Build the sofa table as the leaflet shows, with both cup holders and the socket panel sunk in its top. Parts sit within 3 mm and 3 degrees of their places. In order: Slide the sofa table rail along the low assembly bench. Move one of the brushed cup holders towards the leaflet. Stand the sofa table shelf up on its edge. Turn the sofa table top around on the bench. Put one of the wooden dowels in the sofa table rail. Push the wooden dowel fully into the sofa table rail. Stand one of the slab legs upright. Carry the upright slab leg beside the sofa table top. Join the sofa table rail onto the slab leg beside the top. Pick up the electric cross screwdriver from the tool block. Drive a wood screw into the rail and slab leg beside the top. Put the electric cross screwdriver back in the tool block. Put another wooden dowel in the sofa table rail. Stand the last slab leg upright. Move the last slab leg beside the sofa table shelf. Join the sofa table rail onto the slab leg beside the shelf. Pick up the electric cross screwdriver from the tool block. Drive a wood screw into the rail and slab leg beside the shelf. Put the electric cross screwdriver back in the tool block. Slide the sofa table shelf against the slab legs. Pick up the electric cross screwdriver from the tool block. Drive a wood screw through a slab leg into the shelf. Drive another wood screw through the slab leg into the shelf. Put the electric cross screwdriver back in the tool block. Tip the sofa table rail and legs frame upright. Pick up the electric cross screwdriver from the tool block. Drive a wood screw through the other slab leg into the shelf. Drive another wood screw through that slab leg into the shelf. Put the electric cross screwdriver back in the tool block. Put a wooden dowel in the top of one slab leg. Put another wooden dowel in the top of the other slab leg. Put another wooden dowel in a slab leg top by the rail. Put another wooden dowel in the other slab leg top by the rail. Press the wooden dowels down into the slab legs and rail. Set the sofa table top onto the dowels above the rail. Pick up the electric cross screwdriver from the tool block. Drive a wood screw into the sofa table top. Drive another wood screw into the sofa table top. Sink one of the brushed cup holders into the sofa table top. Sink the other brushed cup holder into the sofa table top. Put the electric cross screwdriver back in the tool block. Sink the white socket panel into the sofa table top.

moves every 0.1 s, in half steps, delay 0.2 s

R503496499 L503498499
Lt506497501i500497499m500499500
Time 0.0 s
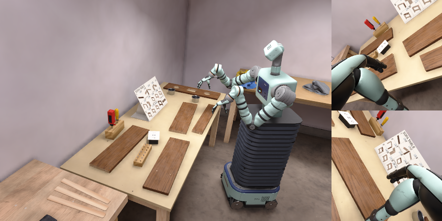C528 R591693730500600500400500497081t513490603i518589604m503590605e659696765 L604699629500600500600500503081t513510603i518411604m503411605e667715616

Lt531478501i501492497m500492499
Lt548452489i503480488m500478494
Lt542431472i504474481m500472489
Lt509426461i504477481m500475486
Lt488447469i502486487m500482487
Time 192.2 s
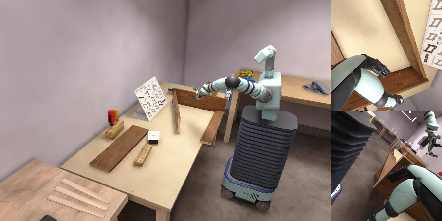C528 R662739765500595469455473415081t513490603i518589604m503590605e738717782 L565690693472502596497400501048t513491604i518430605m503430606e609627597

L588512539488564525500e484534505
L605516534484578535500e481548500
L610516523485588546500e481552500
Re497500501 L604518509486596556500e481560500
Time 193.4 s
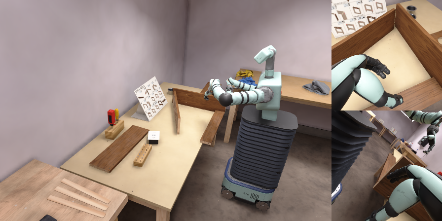C528 R662739765500595469455473415081t513490603i518589604m503590605e738717782 L599701694548581534586465463049t513491604i518430605m503430606e603659595

L420452436481496565500e514544483
L436454439483490551500e513536487
L455464452486488537500e507526490
L476476469491492522500e503514497
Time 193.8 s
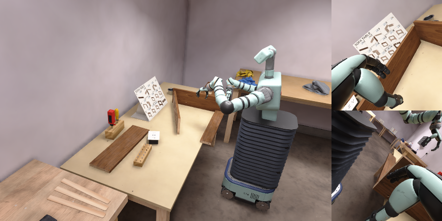C528 R662739765500595469455473415081t513490603i518589604m503590605e738717782 L577692680496598518589512457049t513491604i518430605m503430606e606670589

L492490487e502508501
L501496498
hold
hold
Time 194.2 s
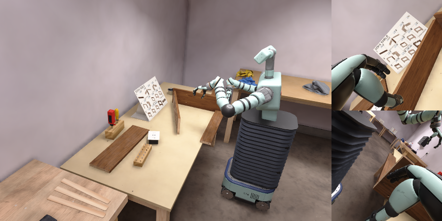C528 R662739765500595469455473415081t513490603i518589604m503590605e738717782 L569687672477597511588526461049t513491604i518430605m503430606e607674588

hold
hold
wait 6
L501506498499500502500
L500514500
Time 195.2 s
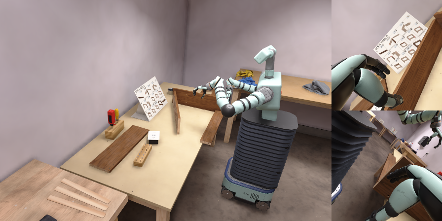C528 R662739765500595469455473415081t513490603i518589604m503590605e738717782 L570687673477597511588526461049t513491604i518430605m503430606e607674588

L502510501
L503502499
hold
hold
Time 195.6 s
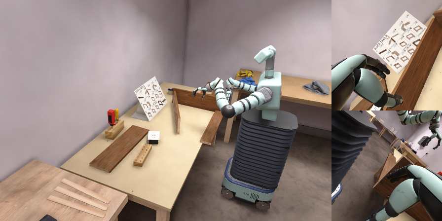C528 R662739765500595469455473415081t513490603i518589604m503590605e738717782 L570690673476597510588526461049t513491604i518430605m503430606e607675588

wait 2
R501496498 L503496499
R501494498e496508505 L503494499e495504503
Re497512510 Le491508503
R502496501e498514514 L501496498e489510503
Re499514516 Le486510504
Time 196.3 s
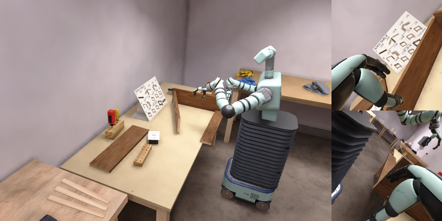C528 R662738765500595469455473415081t513490603i518589604m503590605e738717782 L570689673476597510588526461049t513491604i518430605m503430606e607676588

Re498518520 Le484512505
Re497520522 Le484514505
Re496520524 L503492499e481514506
R501494498e495520523 Le481514506
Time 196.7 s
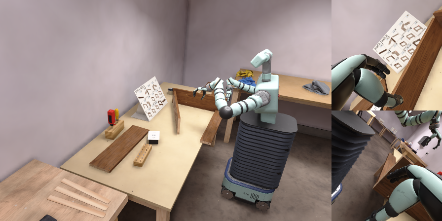C528 R662738765500595469455473415081t513490603i518589604m503590605e738721786 L570690673476597510588526461049t513491604i518430605m503430606e604678588

Re495522523 Le480516508
R503496499499500502500e494520525 Le480516508
Re494522525 Le480518508
Re489522526 L503496499e482518509
